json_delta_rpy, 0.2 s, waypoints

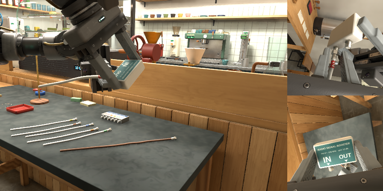R 489 -136 294, 51 -30 -81, -85 0 -53, 69. L 482 -92 278, -62 -78 -6, -9 0 100, 21. Camera 130 -407 352, 82 52 -23, 54 -84 4

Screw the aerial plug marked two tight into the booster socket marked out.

{"right": {"position": {"x": 0.1, "y": 0.2, "z": 0.5}, "grip": 0.54}, "left": {"position": {"x": -1.9, "y": -0.3, "z": 0.3}, "rotation": {"roll": -0.5, "pitch": 29.3, "yaw": -0.4}}}
